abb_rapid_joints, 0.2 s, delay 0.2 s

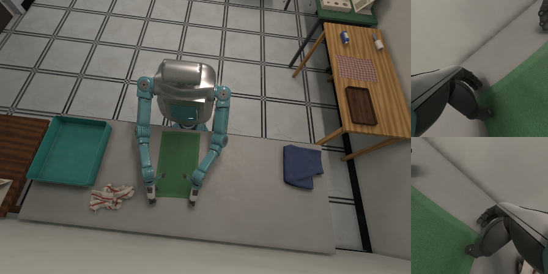R joints 58 5 -32 53 17 -60 25, 687 -127 824, 0 8 -100, 100 2 0, 60, tips 15 10 124, 21 84 125, 4 85 125. L joints 57 7 -36 58 17 -63 31, 672 119 824, -1 -9 -100, -100 -2 1, 60, tips 15 -9 124, 21 -84 126, 4 -84 125. Torso joints 290. Base. Camera 802 140 2195, -39 2 -92, -10 99 6
T_ROB_R: MoveAbsJ [58.2,5.0,-32.4,52.6,17.3,-59.8,24.6], vmax, fine, tool0;
T_ROB_R: g_MoveTo 59.6;
T_ROB_R: Set_thumb [14.9,9.7,124.4];
T_ROB_R: Set_index [21.2,84.0,125.4];
T_ROB_R: Set_middle [3.7,84.5,125.2];
T_ROB_L: MoveAbsJ [56.5,6.7,-36.1,58.5,16.8,-63.4,31.5], vmax, fine, tool0;
T_ROB_L: g_MoveTo 59.9;
T_ROB_L: Set_thumb [15.4,-9.2,124.5];
T_ROB_L: Set_index [21.3,-83.8,125.8];
T_ROB_L: Set_middle [3.7,-84.4,125.3];
Set_torso [289.5];
Set_base [0.0,0.0,0.0];

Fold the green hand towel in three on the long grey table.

T_ROB_R: MoveAbsJ [55.5,8.2,-31.3,66.2,16.5,-66.0,27.0], vmax, fine, tool0;
T_ROB_R: g_MoveTo 60.9;
T_ROB_R: Set_thumb [15.1,9.3,124.3];
T_ROB_R: Set_index [21.2,84.5,125.4];
T_ROB_R: Set_middle [3.7,84.8,125.3];
T_ROB_L: MoveAbsJ [53.7,10.1,-34.8,71.9,15.7,-68.1,34.0], vmax, fine, tool0;
T_ROB_L: g_MoveTo 60.4;
T_ROB_L: Set_thumb [15.5,-8.9,124.5];
T_ROB_L: Set_index [21.2,-84.0,125.8];
T_ROB_L: Set_middle [3.8,-84.6,125.3];
Set_base [-0.2,0.0,0.0];
